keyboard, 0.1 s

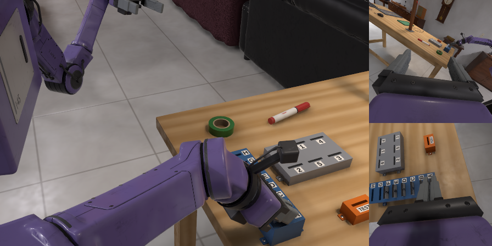R 171 483 423, 67 69 27, 37 0 -93, 7. L -108 381 1118, 73 7 -67, -65 -22 -73, 94. Camera 547, 0 58 81, 100 -1 0

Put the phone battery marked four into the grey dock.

R> x7
